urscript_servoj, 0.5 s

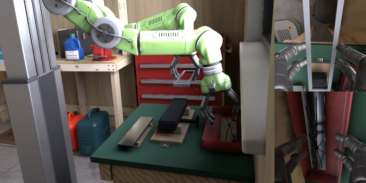R joints -4 23 15 50 24 -90 -139, 635 -170 50, 21 -3 -98, -96 16 -21, 53, tips 18 -34 147, 18 36 147, -18 35 147, -18 -36 146. L joints -11 4 29 73 130 134 -47, 514 112 119, 0 0 -100, 99 -15 0, 53, tips 18 36 146, 18 -33 146, -18 -33 146, -18 36 146. Torso joints 845. Base. Camera 531 -1037 405, -19 94 -29, 98 18 -7
servoj([-0.0733, 0.3999, 0.2559, 0.8779, 0.4154, -1.5779, -2.4272]) # right
rq_move(147) # right
set_thumb([0.018, -0.034, 0.147]) # right
set_index([0.018, 0.036, 0.147]) # right
set_middle([-0.018, 0.035, 0.147]) # right
set_ring([-0.018, -0.036, 0.146]) # right
servoj([-0.1943, 0.0723, 0.5068, 1.2710, 2.2767, 2.3377, -0.8269]) # left
rq_move(149) # left
set_thumb([0.018, 0.036, 0.146]) # left
set_index([0.018, -0.033, 0.146]) # left
set_middle([-0.018, -0.033, 0.146]) # left
set_ring([-0.018, 0.036, 0.146]) # left
set_torso([0.845])
set_base([0.000, 0.000, 0.0000])

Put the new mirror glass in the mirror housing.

servoj([-0.0204, 0.0079, 0.5348, 1.2251, 0.6306, -1.9880, -2.3013]) # right
set_index([0.018, 0.035, 0.147]) # right
set_ring([-0.018, -0.035, 0.146]) # right
servoj([-0.1943, 0.0731, 0.5062, 1.2703, 2.2771, 2.3367, -0.8263]) # left
rq_move(179) # left
set_thumb([0.018, -0.005, 0.129]) # left
set_index([0.018, 0.022, 0.115]) # left
set_middle([-0.018, 0.021, 0.115]) # left
set_ring([-0.018, -0.021, 0.116]) # left
